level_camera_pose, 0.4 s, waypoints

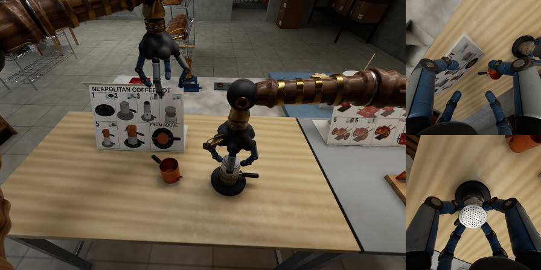R 105 547 418, 1 100 0, 23 0 97, 63, tips 0 -42 178, 40 1 178, 0 40 179, -42 1 178. L -144 348 629, 0 100 0, 100 0 -5, 100, tips 0 60 179, 59 0 179, 0 -59 179, -59 0 179. Base. Camera 680, 0 70 71, 100 0 0
R526637354501600500523500597063t500500500i500500500m500500500r500500500 L464587407500600500600500495100t500500500i500500500m500500500r500500500 B500500500

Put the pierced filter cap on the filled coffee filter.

R526638354500600500584500554049t500521492i473499488m496471487r528498488
